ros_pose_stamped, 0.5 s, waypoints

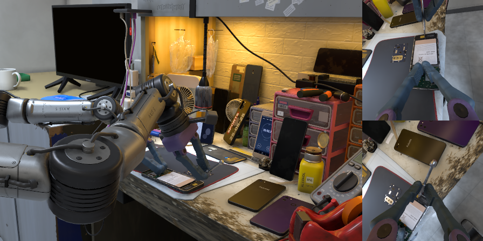R 668 -313 56, 43 -26 -86, -87 -39 -31, 7. L 653 -174 24, 27 -75 -61, -94 -33 0, 0. Camera 111 -882 386, 63 73 -26, 76 -65 2
right_pose: {position: {x: 0.6675, y: -0.3134, z: 0.0560}, orientation: {x: -0.792, y: 0.551, z: -0.261, w: 0.016}}
right_gripper: {position: 0.0072}
left_pose: {position: {x: 0.6525, y: -0.1736, z: 0.0244}, orientation: {x: 0.732, y: -0.518, z: 0.361, w: 0.254}}
left_gripper: {position: 0.0000}

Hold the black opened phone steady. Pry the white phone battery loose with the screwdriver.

right_pose: {position: {x: 0.6698, y: -0.3248, z: 0.0351}, orientation: {x: -0.781, y: 0.600, z: -0.119, w: 0.129}}
right_gripper: {position: 0.0000}
left_pose: {position: {x: 0.6526, y: -0.1742, z: 0.0175}, orientation: {x: 0.734, y: -0.518, z: 0.358, w: 0.254}}
